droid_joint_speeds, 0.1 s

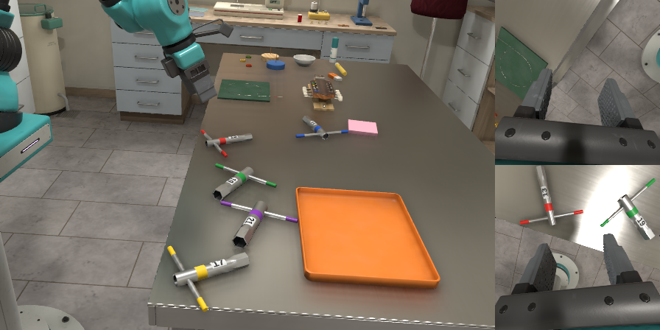R joints -32 37 110 -51 27 36, 625 46 163, 39 15 -91, 57 -82 11, 60. L joints 2 9 134 -50 22 159, 500 335 171, 37 -2 -93, -80 -51 -30, 59. Camera 847 -890 497, -10 88 -47, 99 15 6

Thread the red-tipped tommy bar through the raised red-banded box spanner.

done
